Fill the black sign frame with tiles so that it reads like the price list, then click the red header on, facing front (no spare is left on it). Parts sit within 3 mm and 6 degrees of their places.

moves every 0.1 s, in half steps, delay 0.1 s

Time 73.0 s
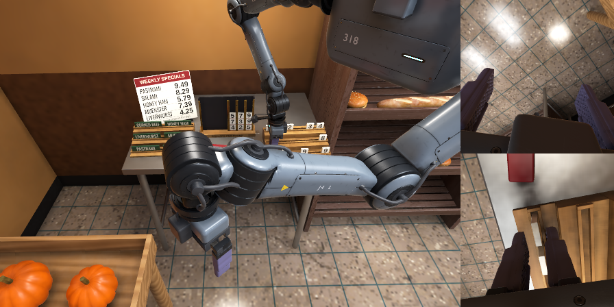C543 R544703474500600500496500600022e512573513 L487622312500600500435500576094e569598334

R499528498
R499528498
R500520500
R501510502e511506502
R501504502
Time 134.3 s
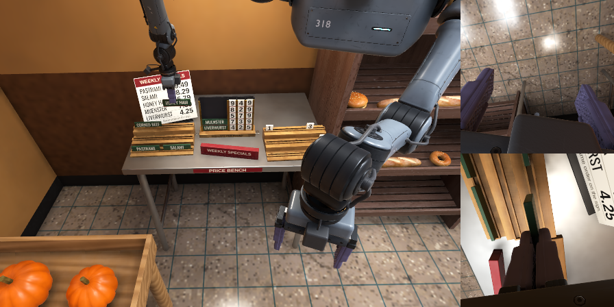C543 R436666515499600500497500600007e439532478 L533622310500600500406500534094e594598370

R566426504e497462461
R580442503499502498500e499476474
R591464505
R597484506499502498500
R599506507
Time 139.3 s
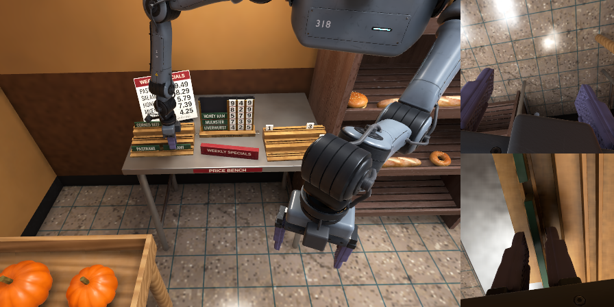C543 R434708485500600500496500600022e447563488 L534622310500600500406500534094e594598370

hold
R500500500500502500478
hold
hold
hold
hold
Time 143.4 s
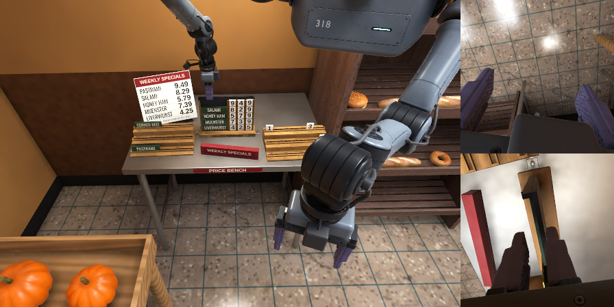C543 R476665517500600500500500600022e441538483 L533622310500600500406500534094e594598370

R480454492
R449466479
R423490466
R412512461500498500500
R415526464
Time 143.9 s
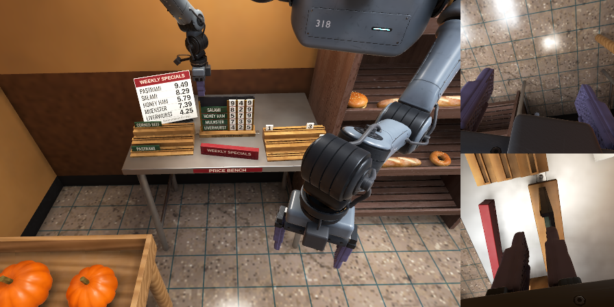C543 R465659513500600500500500600022e439529475 L533622310500600500406500534094e594598370

R415536464
R416540463
R419544463500498500500
R421546467
R421548467
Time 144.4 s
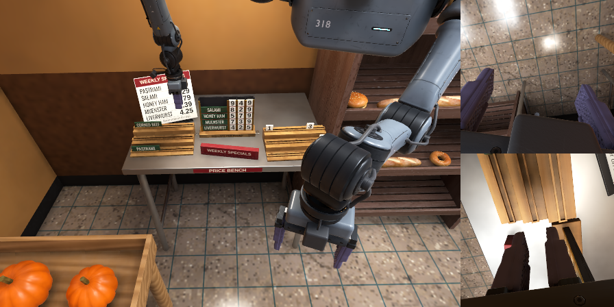C543 R442669503500600500498500600022e439529475 L533622310500600500406500534094e594598370

R421550467
R421552467
R424554467501498502500
R424554467
R424556467
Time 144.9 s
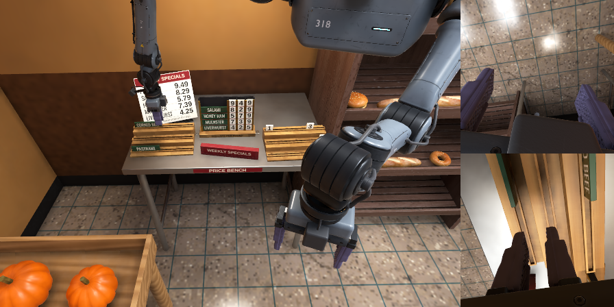C543 R420683493500600500498500600022e440541481 L533622310500600500406500534094e594598370

R425560469500498500500
R432560472
R448556477
R467548484501500502500
R484530491
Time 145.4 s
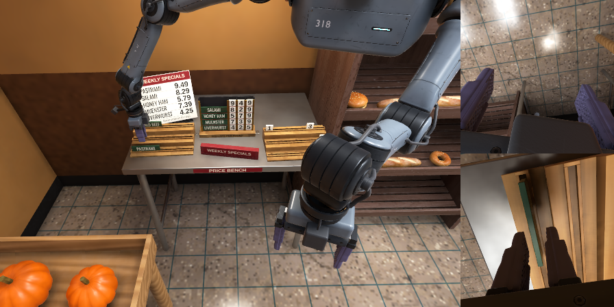C543 R401699486501600500497500600022e447568484 L533622310500600500406500534094e594598370

R493510497
hold
hold
R502514499
R500526500
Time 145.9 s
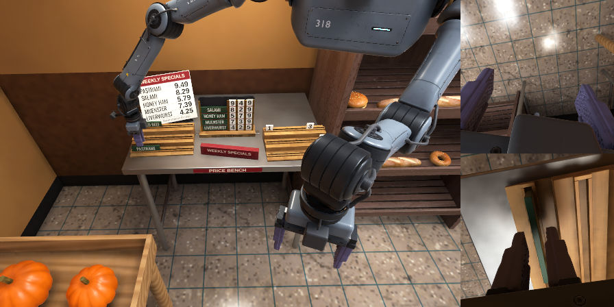C543 R399703484500600500497500600022e448574481 L533622310500600500406500534094e594598370

R501528497
R499522498
hold
hold
hold
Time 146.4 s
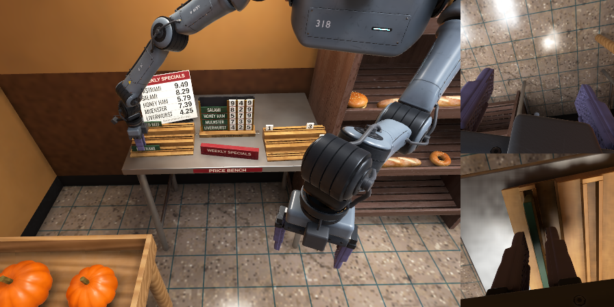C543 R399709484500600500497500600022e452583477 L534622310500600500406500534094e594598370

R500500500500500500478
hold
hold
hold
hold
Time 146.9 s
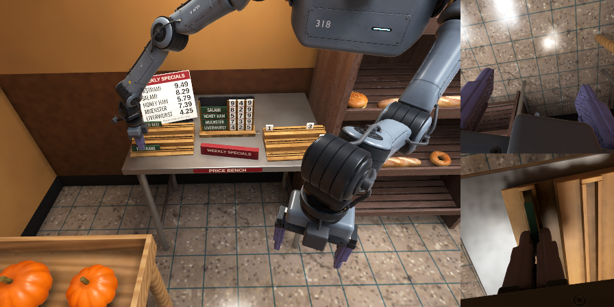C543 R399709484500600500497500600007e452582477 L533622310500600500406500534094e594598370

hold
R500496500
R500470500
R501440504
R511422509
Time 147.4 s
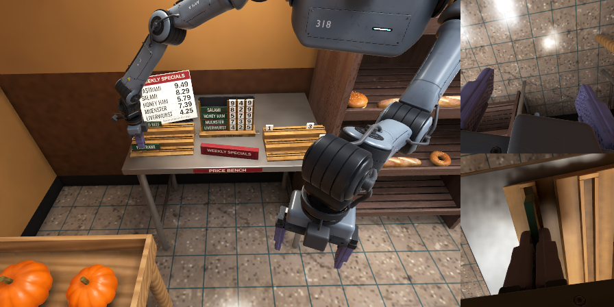C543 R399704484500600501497499600007e450578479 L534622310500600500406500534094e594598370

R532420512
R554426519
R571432526
R583438533
R585442536499502498500
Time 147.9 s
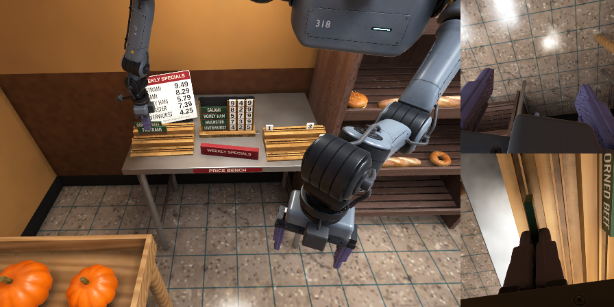C543 R412684490499600501497499600007e441545483 L533622310500600500406500534094e594598370

R585446539
R583448540499502498500
R585450539
R587452538500502500500
R587454538
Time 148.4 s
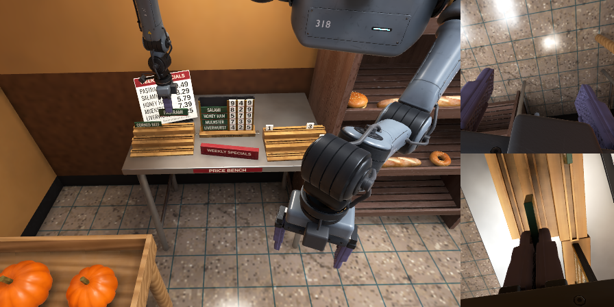C543 R436669500500600500498500600007e438529472 L533622310500600500406500534094e594598370

R587456538
R588460539
R590462540499502498500
R593468540
R592474539
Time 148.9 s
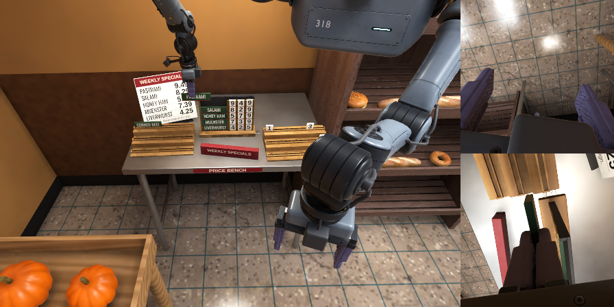C543 R461657511500600500500500600007e438526471 L533622310500600500406500534094e594598370

R578494532
R555514523
R529516514
R508508504
hold
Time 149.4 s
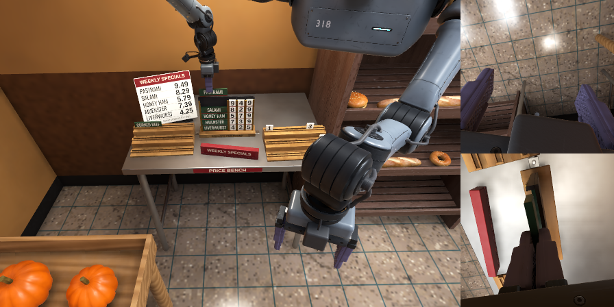C543 R476657517500600500500500600007e440534479 L534622310500600500406500534094e594598370

R499500498
hold
R500510500
R500522500
R501524502
R499520503
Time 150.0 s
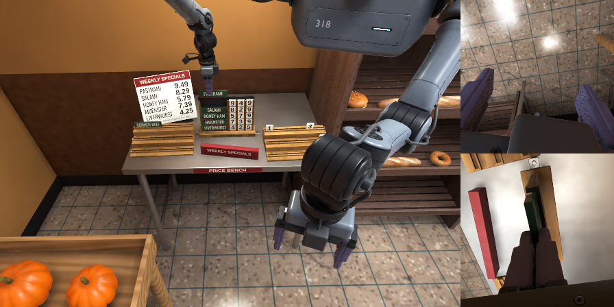C543 R476660517500600500500500600007e440535480 L533622310500600500406500534094e594598370

R497520502
R498522501500500500515
R500514500
R500504500
hold
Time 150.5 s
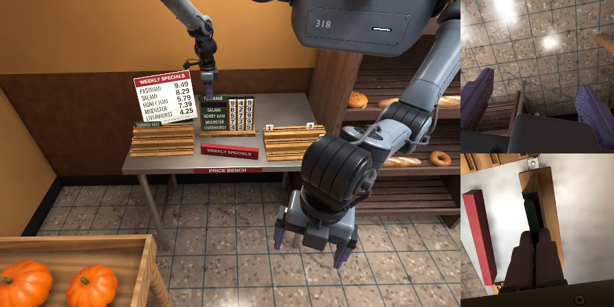C543 R476665517500600500500500600007e441538483 L534622310500600500406500534094e594598370

hold
hold
R502500499500500500520
R509490484
R518480466500502500500
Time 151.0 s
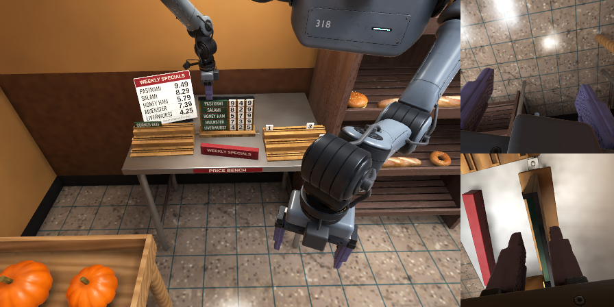C543 R476665517500600500500500600036e441538483 L533622310500600500406500534094e594598370

R528486442501506502500
R542502423500508500500
R548520414500508500500
R544532416500508500500
R543546422500508500500
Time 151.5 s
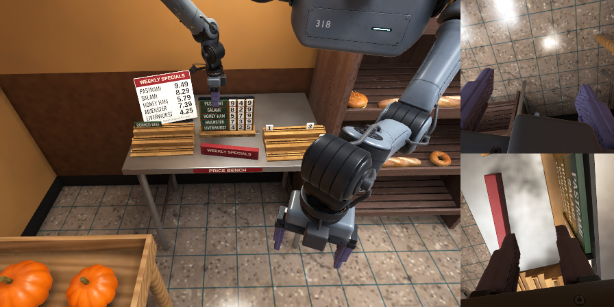C543 R485664500499600500505500600042e440537481 L533622310500600500406500534094e594598370

R538558428500508500500
R533570439499508498500
R526580450500508500500
R520588462500508500500
R513592474500508500500
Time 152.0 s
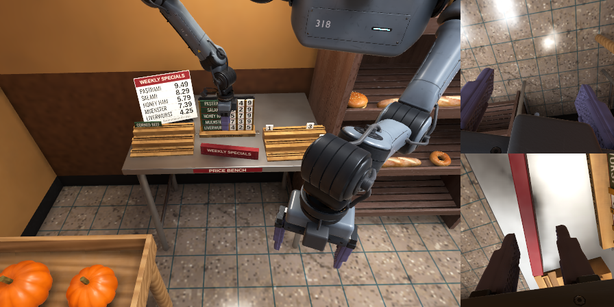C543 R495682482499600500513500599042e444553489 L533622310500600500406500534094e594598370

R507584485502506499500
R504568495
R502540499500500500500
hold
R500500500
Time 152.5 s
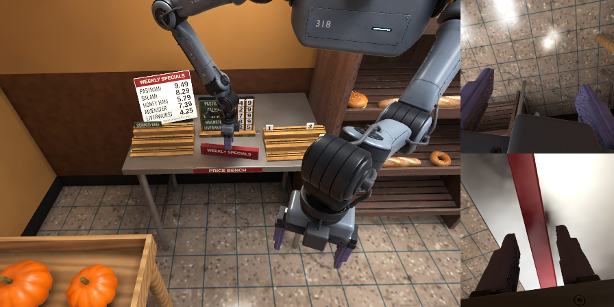C543 R497702478500600500517500599042e452570493 L534622310500600500406500534094e594598370

hold
R500502500
R498514501
R499530503
R501536502
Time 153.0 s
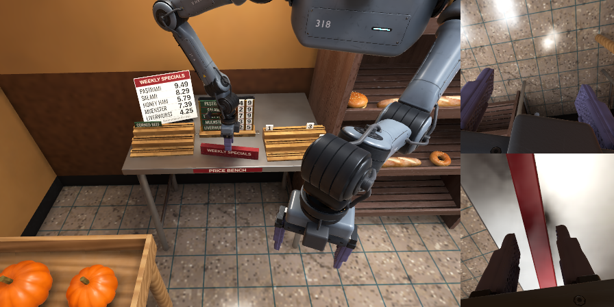C543 R497703478500600500517500599042e453571494 L533622310500600500406500534094e594598370

R502532499
R499518498
hold
R498500501
R500500500500500500460
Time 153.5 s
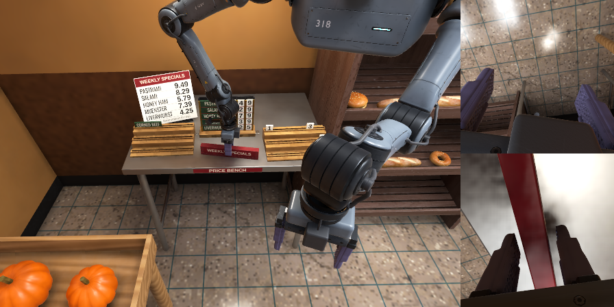C543 R497710478500600500517500599042e455576494 L533622310500600500406500534094e594598370

R500500500500500500460
R500500500500500500460
hold
R500500500500500500465
hold
R501490502
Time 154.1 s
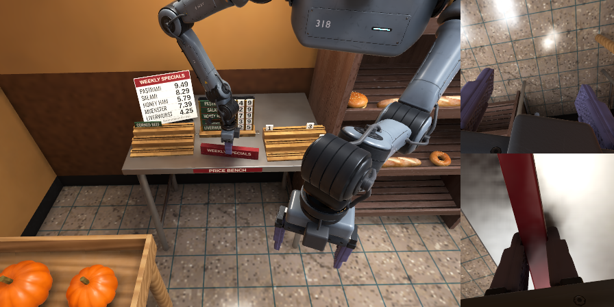C543 R497710478500600500517500599023e455576494 L533622310500600500406500534094e594598370

R501464502
R499438503
R496416505499496498500
R499406513499494498500
R499406520499494498500
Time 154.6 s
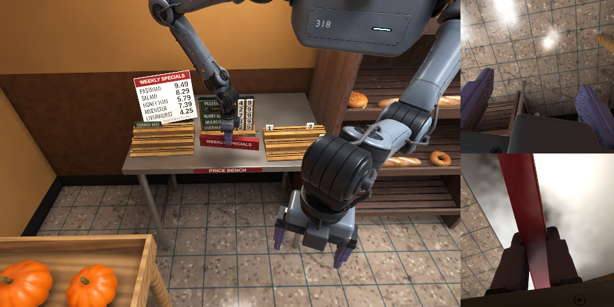C543 R497694479500600500515500599023e450566493 L534622310500600500406500534094e594598370

R499410530501492497500
R497412538501492497500
R496416547499492498500
R495422557499492498500
R495428564499492498500
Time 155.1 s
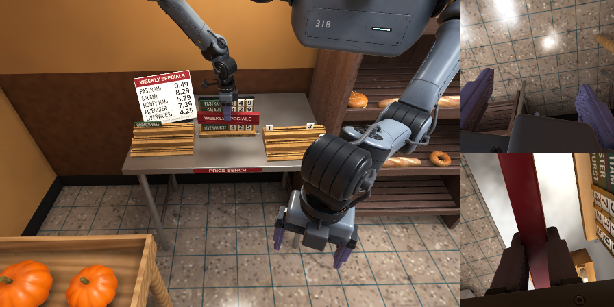C543 R496670489502600500508500600023e442545486 L533622310500600500406500534094e594598370

R494434569499492498500
R494442577501494497500
R492452583501494497500
R492468581500494500500
R495492564
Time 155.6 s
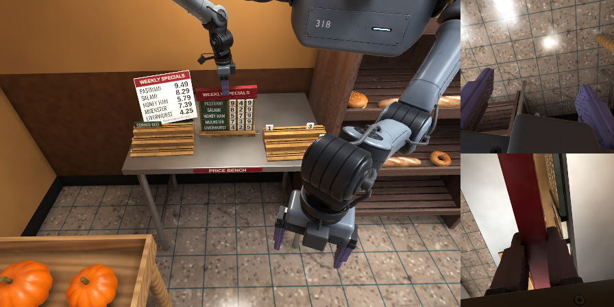C543 R494653510505600500501500600023e440537481 L533622310500600500406500534094e594598370

R498508543
R498508518
hold
hold
hold
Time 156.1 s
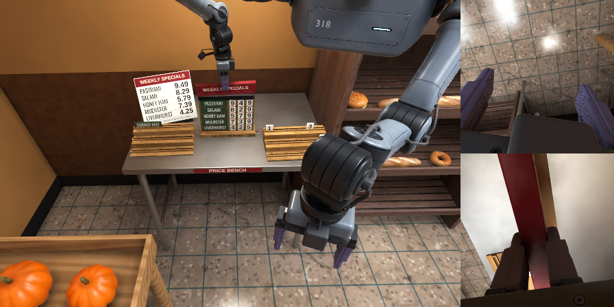C543 R494654518504600500500500600023e442540485 L533622310500600500406500534094e594598370

R498510501
R498520501
R500518500
R503514501
R504508499
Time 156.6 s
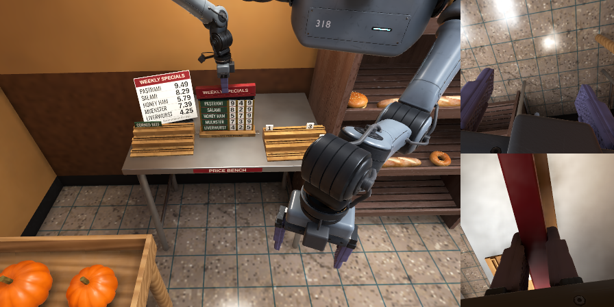C543 R493658518504600500500500600023e442541486 L534622310500600500406500534094e594598370

R507502500
R504504499499500503500
R506508501501500504500
R503512501501500504500
R502514499
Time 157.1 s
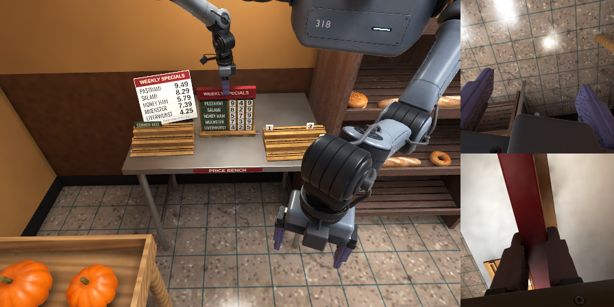C543 R494660518500600500500500600023e443543489 L533622310500600500406500534094e594598370

R502518499500500500500
R503518501
hold
R503518501
hold
hold
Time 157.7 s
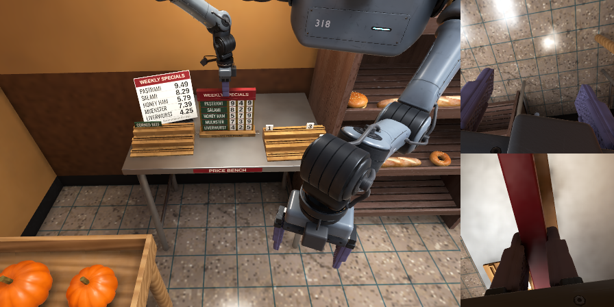C543 R494662518500600500500500600023e444545490 L533622310500600500406500534094e594598370

R503506501
R503498501
R503494501
hold
hold
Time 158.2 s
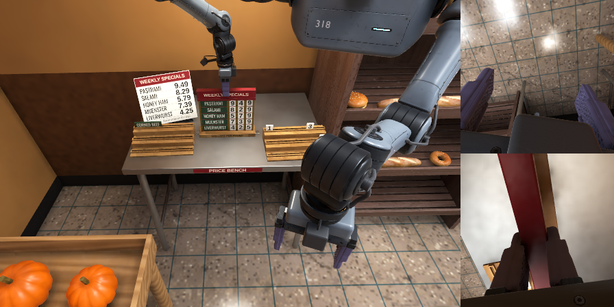C543 R494662518500600500500500600023e444545490 L533622310500600500406500534094e594598370

hold
R503498501
R503500501500500500532
hold
hold
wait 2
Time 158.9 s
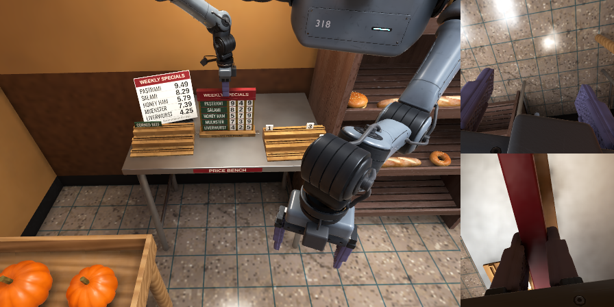C543 R494662518500600500500500600027e444545490 L533622310500600500406500534094e594598370

hold
hold
hold
R500498500
R500480500
R500458500
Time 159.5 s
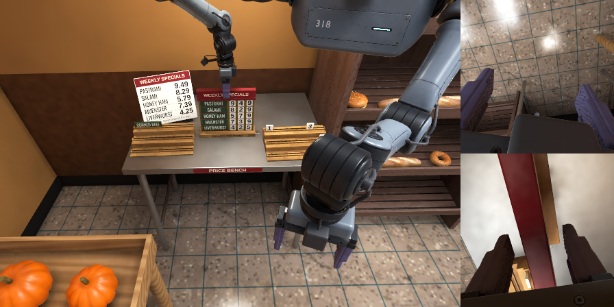C543 R494661518500600500500500600055e444545490 L534622310500600500406500534094e594598370

R500438500
R500426500
R500426500
R499434498e494466480 Le502500499
R500452500
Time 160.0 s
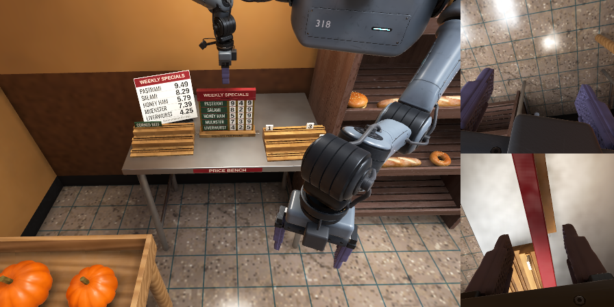C543 R494643518500600501500499600055e441538483 L533622310500600500406500534094e594598370

R499470498
R500484500
R500496500
hold
hold
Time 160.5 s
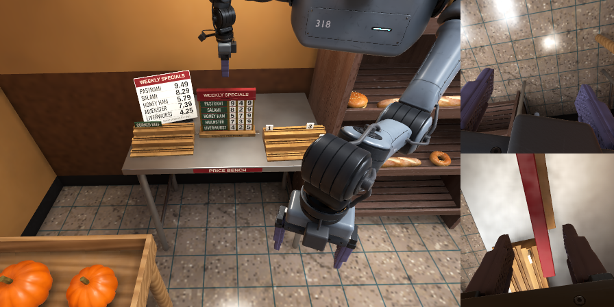C543 R494637518500600500500500600055e440533481 L534622310500600500406500534094e594598370

hold
hold
hold
hold
hold
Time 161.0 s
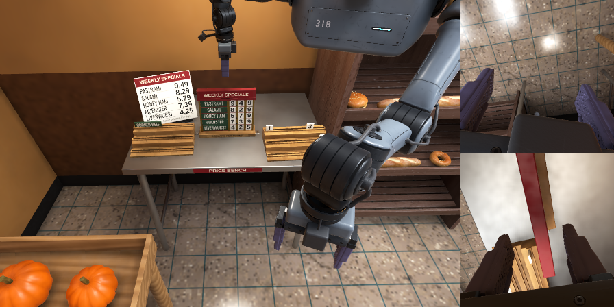C543 R494637518500600500500500600055e440533481 L533622310500600500406500534094e594598370

done
